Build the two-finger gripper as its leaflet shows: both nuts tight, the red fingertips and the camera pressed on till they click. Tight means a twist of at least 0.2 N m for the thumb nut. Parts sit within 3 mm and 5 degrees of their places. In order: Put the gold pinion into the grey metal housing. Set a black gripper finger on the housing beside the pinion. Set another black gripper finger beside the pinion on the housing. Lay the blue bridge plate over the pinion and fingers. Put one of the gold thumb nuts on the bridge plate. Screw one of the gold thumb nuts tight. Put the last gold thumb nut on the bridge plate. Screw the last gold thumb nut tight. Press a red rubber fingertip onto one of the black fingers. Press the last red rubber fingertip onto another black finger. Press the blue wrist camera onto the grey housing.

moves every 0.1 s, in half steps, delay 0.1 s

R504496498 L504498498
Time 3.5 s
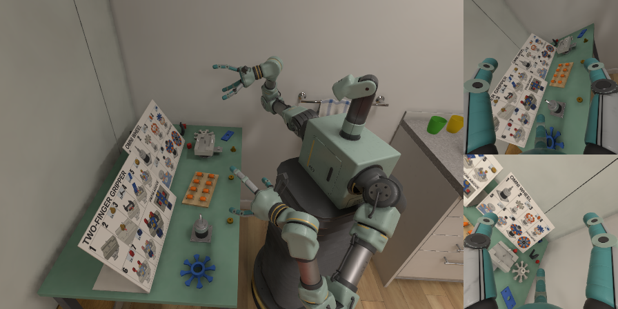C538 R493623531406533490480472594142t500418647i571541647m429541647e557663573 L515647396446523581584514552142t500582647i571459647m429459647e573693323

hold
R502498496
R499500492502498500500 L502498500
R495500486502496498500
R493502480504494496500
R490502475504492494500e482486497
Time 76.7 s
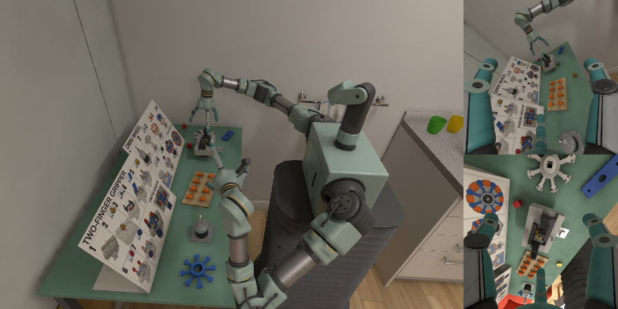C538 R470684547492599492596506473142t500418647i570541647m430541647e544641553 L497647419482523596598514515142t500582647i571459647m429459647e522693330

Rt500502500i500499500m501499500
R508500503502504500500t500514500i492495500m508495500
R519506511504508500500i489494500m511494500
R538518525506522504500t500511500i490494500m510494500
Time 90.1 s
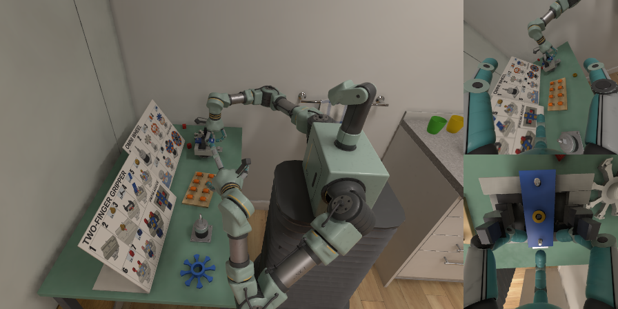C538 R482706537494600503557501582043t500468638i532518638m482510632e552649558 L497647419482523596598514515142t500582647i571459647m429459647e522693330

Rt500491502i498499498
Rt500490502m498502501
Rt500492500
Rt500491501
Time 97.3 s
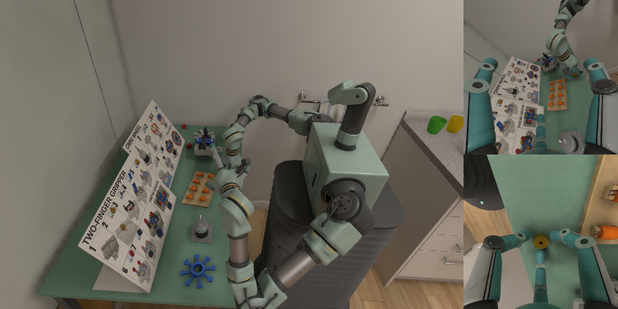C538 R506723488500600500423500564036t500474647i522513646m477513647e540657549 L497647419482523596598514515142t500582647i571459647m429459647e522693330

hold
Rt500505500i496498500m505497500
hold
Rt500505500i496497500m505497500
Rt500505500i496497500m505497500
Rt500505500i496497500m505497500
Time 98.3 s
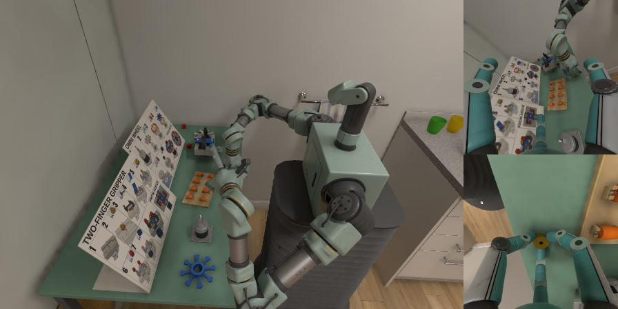C538 R506723488500600500423500564022t500481647i517510647m484509648e540657549 L497647419482523596598514515142t500582647i571459647m429459647e522693330

Rt500509496i489494494
Rm511494494
Rm510494495
hold
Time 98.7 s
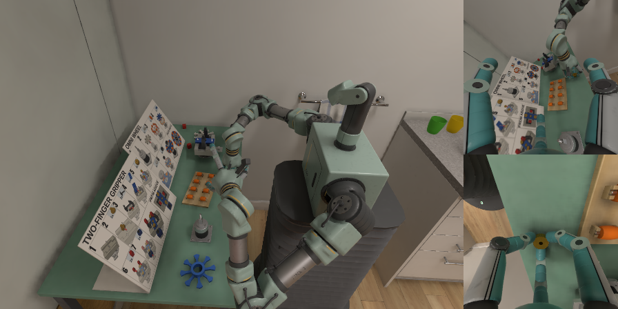C538 R506723488500600500423500564020t500482646i516509646m485509646e540657549 L497647419482523596598514515142t500582647i571459647m429459647e522693330

hold
R502480498
R500458500
R498416502500506500500
R494384506500514500500
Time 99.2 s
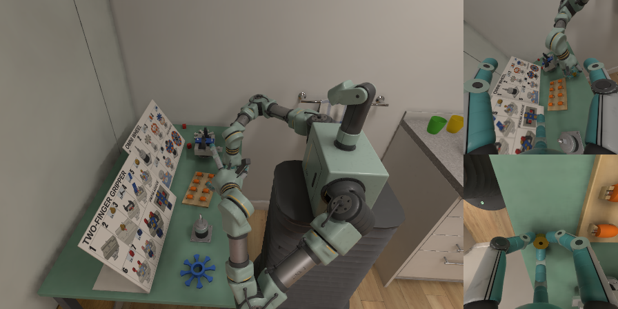C538 R506720488500600500423500564020t500482646i516509646m485509646e540656549 L497647419482523596598514515142t500582647i571459647m429459647e522693330

R491362513500526500500
R483358521500536500500
R467370539500544498500
R448388556500548498500
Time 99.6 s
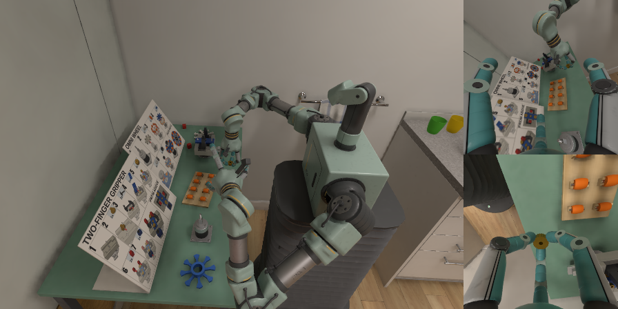C538 R504702490499600500430500572020t500482646i516509646m485509646e540644551 L497647419482523596598514515142t500582647i571459647m429459647e522693330

R427422577500552498500
R416452592500556500500
R407478601502558500500
R409492601502554502500
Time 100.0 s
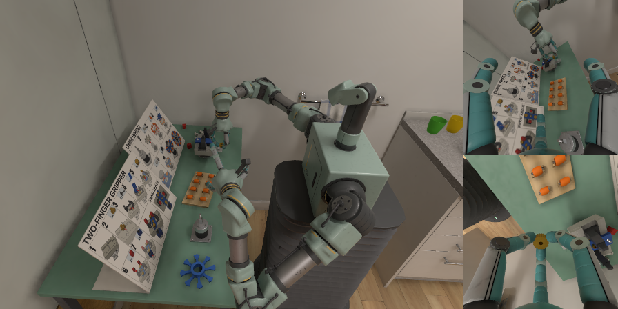C538 R492683503501600499459501591020t500482646i516509646m485509646e542635551 L497647419482523596598514515142t500582647i571459647m429459647e522693330

R422498586502544502500m509493495
R439500569502534502500
R450498556502528502500
R454500551502526502500
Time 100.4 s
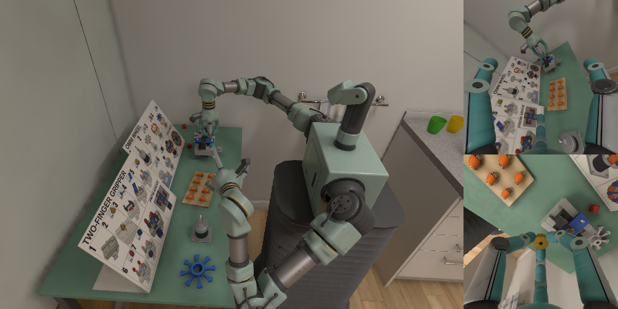C538 R478682518501600499486501599020t500482646i516509646m485508646e540634550 L497647419482523596598514515142t500582647i571459647m429459647e522693330

R453504549502524502500
R455510549502522500500
R455514549502522500500
R459516547502520502500
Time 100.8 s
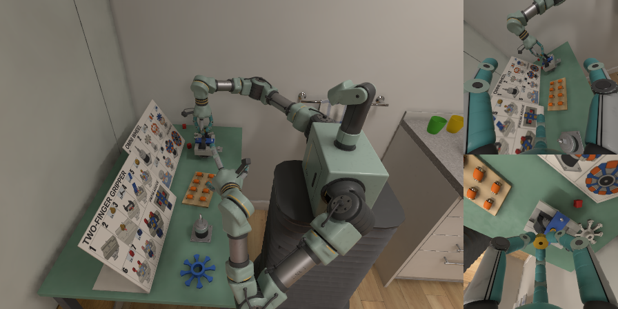C538 R469683528500600499502501600020t500482646i516509646m485508646e536634547 L497647419482523596598514515142t500582647i571459647m429459647e522693330

R469522536502516502500
R480528524500512502500
R487532513500508500500
R491534511500506502500
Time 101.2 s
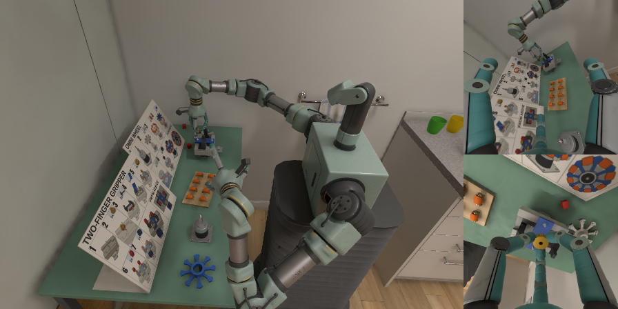C538 R462687536500600500515500599020t500482646i516509646m485508646e532636543 L497647419482523596598514515142t500582647i571459647m429459647e522693330

R494530506
R500526502
R502514498
R504506498
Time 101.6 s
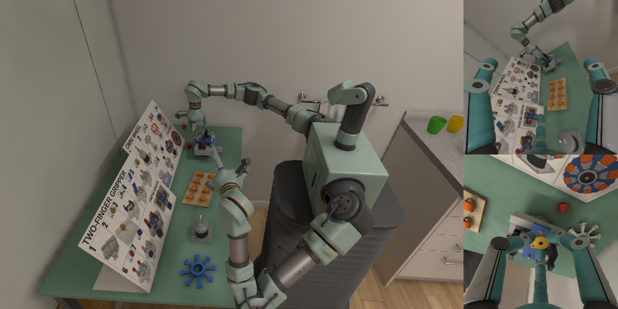C538 R460694538500600500517500598020t500482646i516509646m485508646e531639543 L497647419482523596598514515142t500582647i571459647m429459647e522693330

hold
hold
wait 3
R504498498500502500500
R506502496498502502500
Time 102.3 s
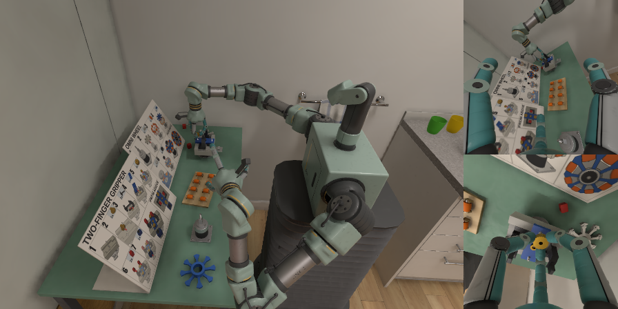C538 R460695538500600500517500599020t500482646i516509646m485508646e531640543 L497647419482523596598514515142t500582647i571459647m429459647e522693330

R506506496496502504500
R506510498
R504510498
R504510498
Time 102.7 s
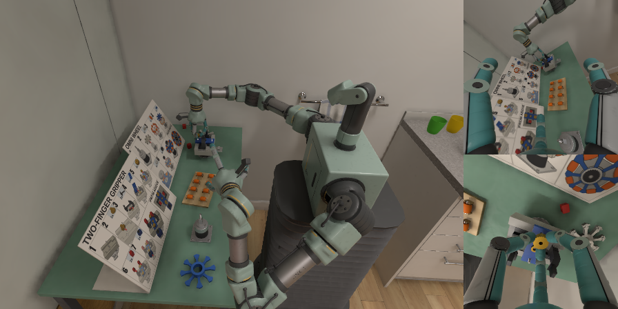C538 R461697537498600498518502598020t500482646i516509646m485508646e532641544 L497647419482523596598514515142t500582647i571459647m429459647e522693330

R502510498
R502510498
R502510498
R504506498
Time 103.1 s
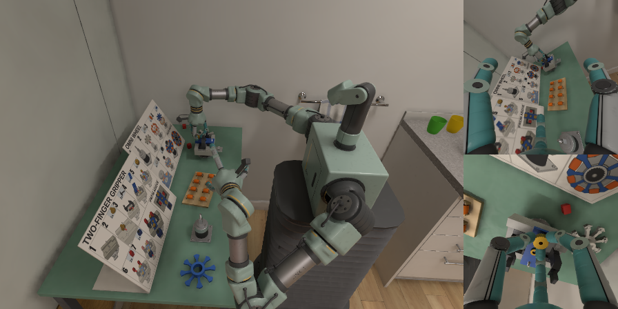C538 R461699537498600498518502598020t500482646i516509646m485508646e532643544 L497647419482523596598514515142t500582647i571459647m429459647e522693330

hold
hold
R504498498500544500500
R504498498500586500500e495520492
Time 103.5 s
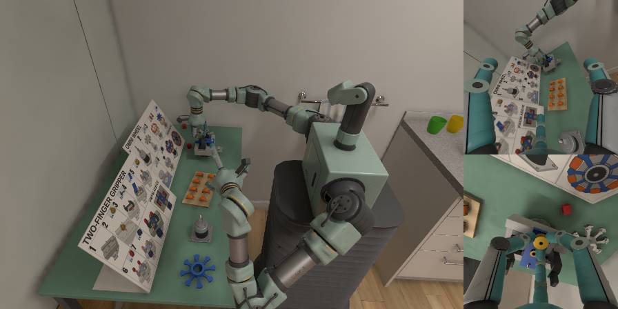C538 R461700538498600498519502598020t500482646i516509646m485508646e533643544 L497647419482523596598514515142t500582647i571459647m429459647e522693330

R502498496500618500500
R502498498500614500500
R502496498500580500500
R504498498500540500500
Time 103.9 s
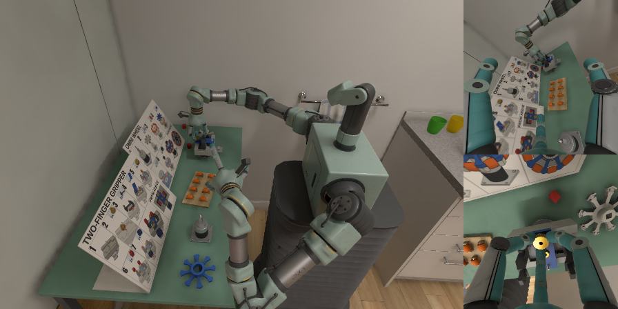C538 R461700537497600500576502565020t500482646i517509646m485509646e533646544 L497647419482523596598514515142t500582647i571459647m429459647e522693330

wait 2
Rt500509496m508494496
Rt500507497i492496497m506495498
Rt500502499i497499499m502498499
Rt500499500i501500500m499500500
R502498498t500498500i502501500m498501500
Rt500498500i502502500m497501500
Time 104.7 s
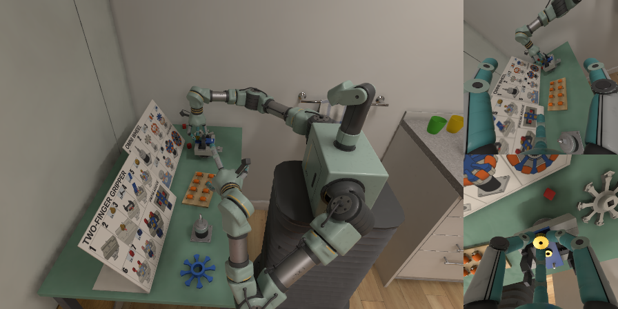C538 R461700537497600500582502558022t500480647i518509646m485509646e533647544 L497647419482523596598514515142t500582647i571459647m429459647e522693330

Rm498501500
Rt500499500
Rt500499500m498501500
R502492498t500499500
R502476498500500498500
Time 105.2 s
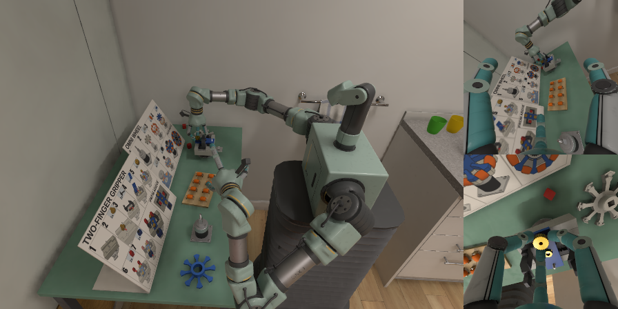C538 R461700537497600500582502558027t500479647i520510647m482510646e533647544 L497647419482523596598514515142t500582647i571459647m429459647e522693330

R500462498500500496500
R500466498500500496500i500501500
hold
hold
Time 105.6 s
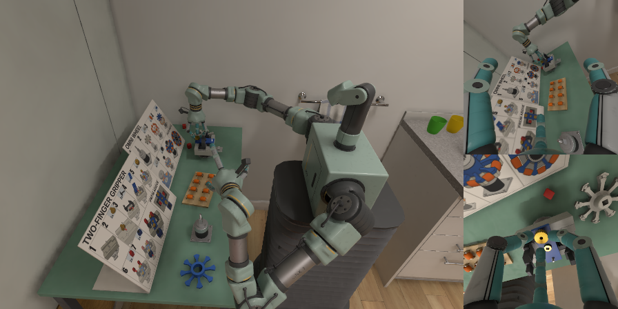C538 R460696537499600500582501558028t500478647i520511647m481511646e531644543 L497647419482523596598514515142t500582647i571459647m429459647e522693330

R504496500
hold
Rt500504500i496498500m503498500
Rt500512500i490494500m510494500
R502496498i490494500
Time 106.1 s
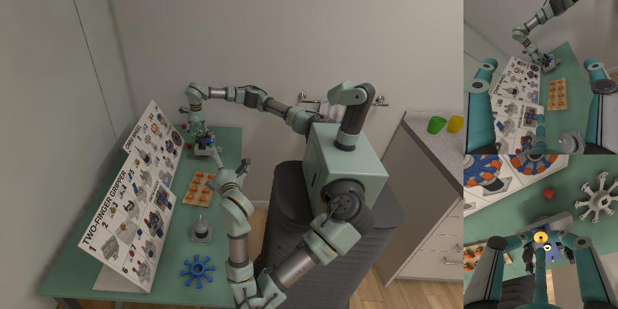C538 R460695538499600500582501558027t500479647i519511647m481511646e531643543 L497647419482523596598514515142t500582647i571459647m429459647e522693330

Rt500504499i495497498m505497498
Rt500503500i497498500m503499500
Rt500503499i497498499m503499499
Rt500506498i493496497m507496497
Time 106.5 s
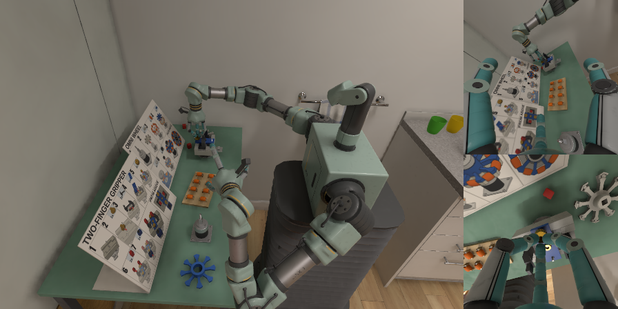C538 R460695538499600500582501558008t500488646i511506646m490506646e531643543 L497647419482523596598514515142t500582647i571459647m429459647e522693330

Rt500501500i499499500m501499500
Rt500503499i496498498m503498498
R502500500t500499500i500500501m499500500
R502504500500504500500t500498501i501501501m499501501
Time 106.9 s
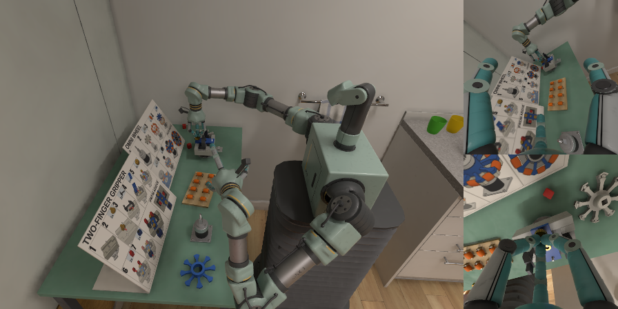C538 R460695537499600500582501558001t500492646i507504645m493504645e531643543 L497647419482523596598514515142t500582647i571459647m429459647e522693330

R502508500500528500500t500498501
R504508498500558500500
R504506498500594500500
R504504498500618498500
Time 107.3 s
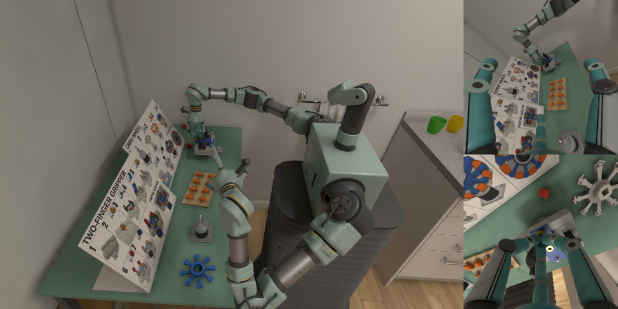C538 R460696538499600500592501539004t500490646i509504646m491505646e531644543 L497647419482523596598514515142t500582647i571459647m429459647e522693330

R504504500500634498500
R504504500500638498500e489524489
R504504500500638500500
R504504500500638500500i500502501
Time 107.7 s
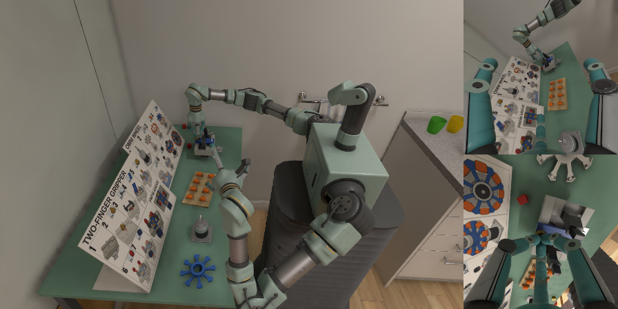C538 R460696538500600500592500460003t500490646i509504646m492505646e531647542 L497647419482523596598514515142t500582647i571459647m429459647e522693330

R504504500500636500500t500499501
R504504498500634498500
R502504498500632498500t500498501m499499501e489508489
R502504498500630498500i501503501
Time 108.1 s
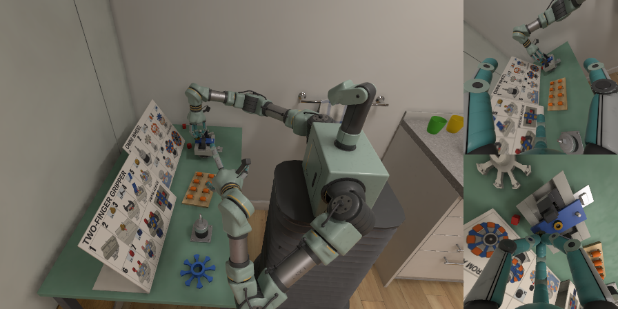C538 R460696538499600500531500405003t500491646i509504646m491505646e530650542 L497647419482523596598514515142t500582647i571459647m429459647e522693330

R502504498500630500500e496502494
R504504498500632500500m499500500
R504504498500632500500e498502496
R504504498498632500500i501503501e496502496
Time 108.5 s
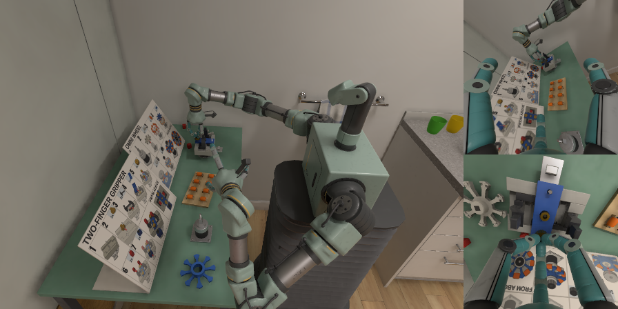C538 R460696538500600500453500412003t500490646i509505646m492505646e530651541 L497647419482523596598514515142t500582647i571459647m429459647e522693330

R504504498498630500500t500498501
R504504498498630500500e496502496
R502504498500622498500
R502504498500606498500e493498492
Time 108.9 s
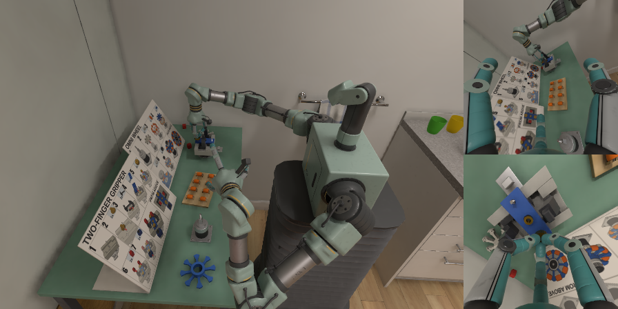C538 R460697538500600500404500473004t500490646i509505646m491505646e530651542 L497647419482523596598514515142t500582647i571459647m429459647e522693330

R502504498500578500500
R502504498500542500500t500498501
hold
hold
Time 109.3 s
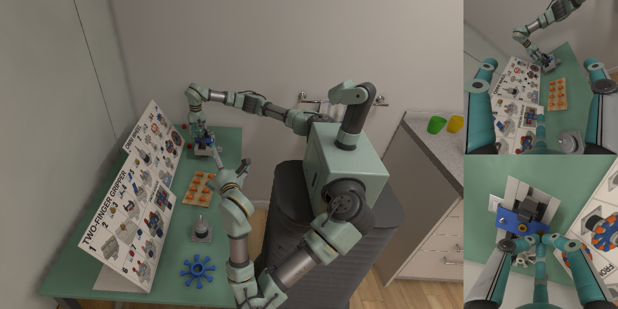C538 R460697538500600500401500516004t500490647i509505646m491505646e530650541 L497647419482523596598514515142t500582647i571459647m429459647e522693330

hold
R502498498500472500500
R502492498500442500500e500480500
R504490498500404500500e500474502
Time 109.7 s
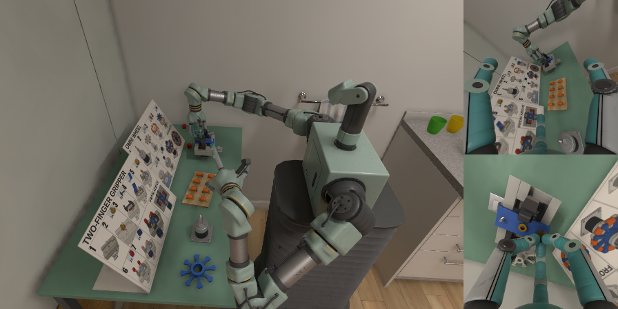C538 R460696538501600500400501508005t500489647i508506647m491505646e529650541 L497647419482523596598514515142t500582647i571459647m429459647e522693330

R504492500500382502500i501500501e500474504
R504494498500370500500t500501500i500498500
R504496498500366500500t500501499
R502494498500366500500
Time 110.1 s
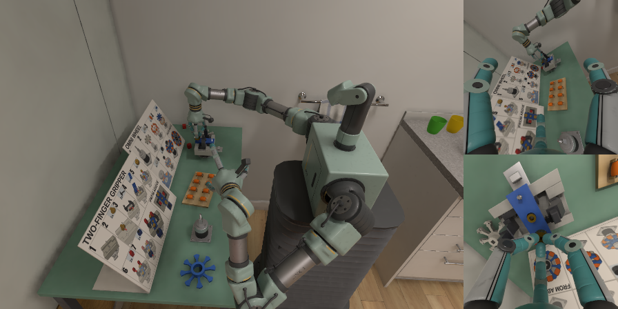C538 R460696538500600500414500449006t500488647i510507648m491505646e530646542 L497647419482523596598514515142t500582647i571459647m429459647e522693330

R502496498500366500500t500501499i499499499
R502498498500366500500
R504496498500366500500
R504496498500364500500
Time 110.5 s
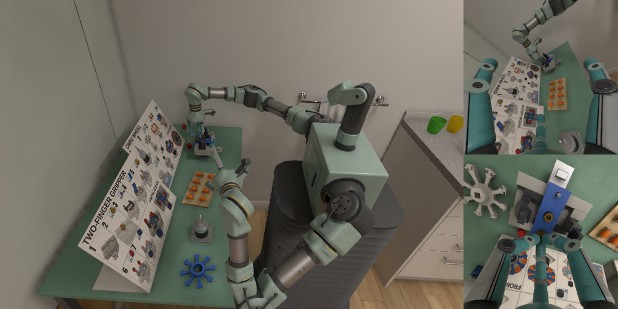C538 R460696538500600500491500400004t500490646i509505647m491505646e531642543 L497647419482523596598514515142t500582647i571459647m429459647e522693330

R504496498500364500500
R502498498500364500500
R502496498500366500500
R502496500500366500500
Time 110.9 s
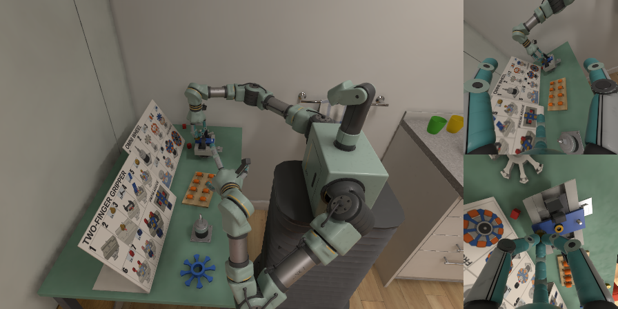C538 R460696538500600500569500427004t500490646i509505646m491505646e531639543 L497647419482523596598514515142t500582647i571459647m429459647e522693330

R502496500500366500500
R504496498500366500500
R504496498500366500500
R504496498500364500500
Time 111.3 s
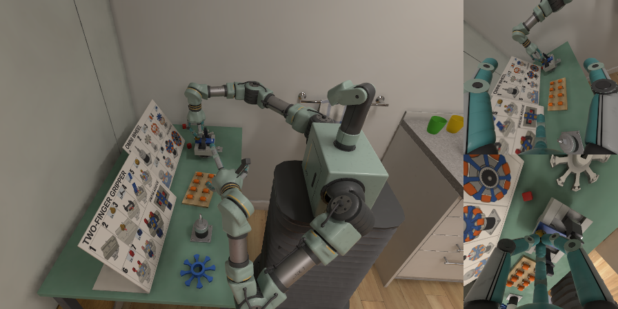C538 R460696538500600500600500502004t500490646i509505646m491505646e531637543 L497647419482523596598514515142t500582647i571459647m429459647e522693330

R502498498500368500500
R502500498500384500500
R502502498500412500500
R502506498500470500500
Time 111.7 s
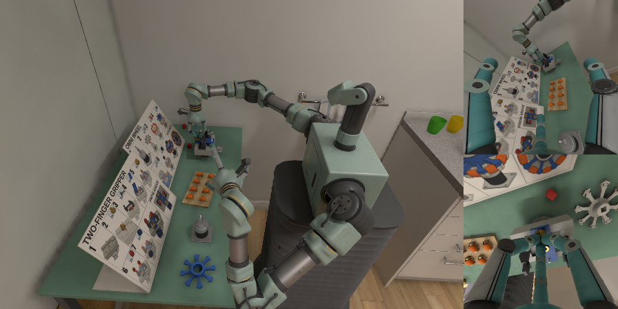C538 R460696538500600500570500572004t500490646i509505646m491505646e531635543 L497647419482523596598514515142t500582647i571459647m429459647e522693330

R504508498500530500500
R504506498500586500500
R504506498500618500500
R502506500500632500500t500500501
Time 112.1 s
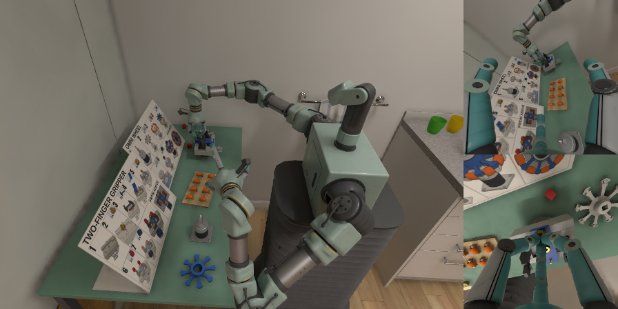C538 R460697538500600500577500564004t500490646i509504646m492506646e531635543 L497647419482523596598514515142t500582647i571459647m429459647e522693330

R502506500500636500500i500501501m499499501
R504506500500638500500t500499501i500502501
R504506500500638500500
R504506500500638500500e492528497
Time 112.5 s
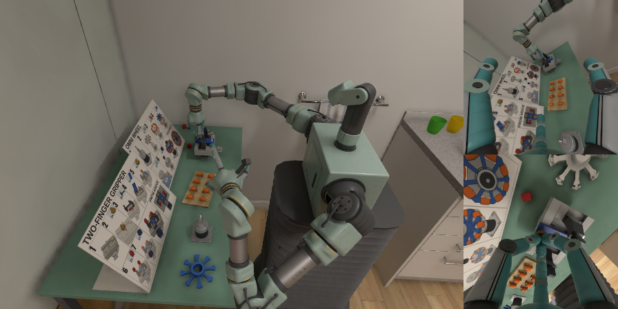C538 R460697538500600500597500477003t500491646i509504646m492505646e531637543 L497647419482523596598514515142t500582647i571459647m429459647e522693330

R504506500500638500500m498499501
R504506500500638500500t500498501
R502506498500638500500
R502506498500638500500
